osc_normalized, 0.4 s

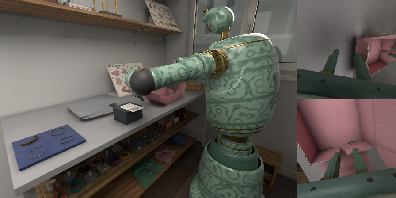R 496 -109 70, 15 0 -99, 99 2 15, 30. L 512 227 74, 23 -61 -76, -14 -79 59, 36. Base. Camera -100 876 338, 63 -71 -30, -75 -66 -2

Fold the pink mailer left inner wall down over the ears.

[0.000, 0.000, 0.000, 0.000, 0.000, 0.000, 0.46, -0.009, -0.195, 0.117, 0.243, 0.003, 0.050, 0.35, 0.000, 0.000, 0.000]
